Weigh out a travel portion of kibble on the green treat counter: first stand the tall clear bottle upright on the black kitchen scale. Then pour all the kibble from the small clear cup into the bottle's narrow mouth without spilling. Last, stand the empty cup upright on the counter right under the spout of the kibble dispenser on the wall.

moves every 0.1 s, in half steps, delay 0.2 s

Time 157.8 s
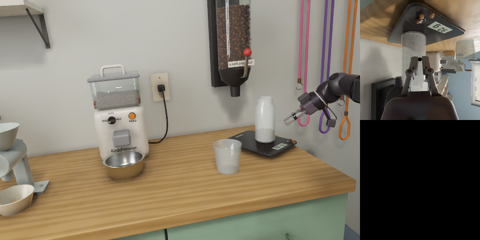C516 R586569472425561524472504404008e624539434

R495460504506520528500
R486454506509514530500
R479448509513508532500
R476444512517502532500
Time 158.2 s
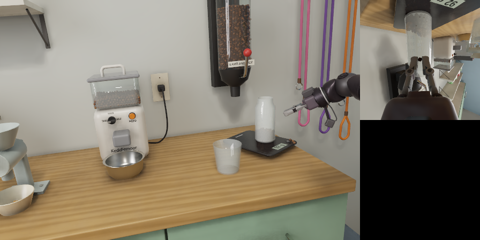C516 R585560473420543541454500411008e626539427

R470444518518498530500
R464450522516498526500
R457466522510498519500
R457482522
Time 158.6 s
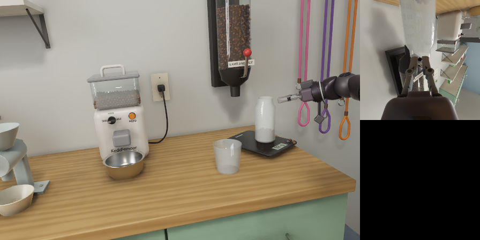C516 R580550475414522546452500412008e624539427

R466494518503500504500
R478496511501500503500
hold
R499500502500500500509
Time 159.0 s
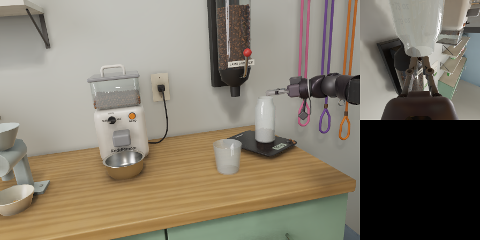C516 R572545480412513547453500412008e617539432

R500500500500500500500
hold
hold
hold
